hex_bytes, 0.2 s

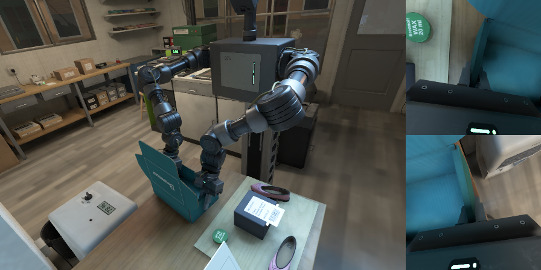R -218 657 707, -23 94 -24, -73 -1 68, 9. L -50 646 546, -25 93 -26, -73 -1 68, 14. Base. Camera 1500, -4 52 86, 100 8 0

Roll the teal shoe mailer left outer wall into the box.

800800800800800800FFF8077D97F3800800800FF5800800800
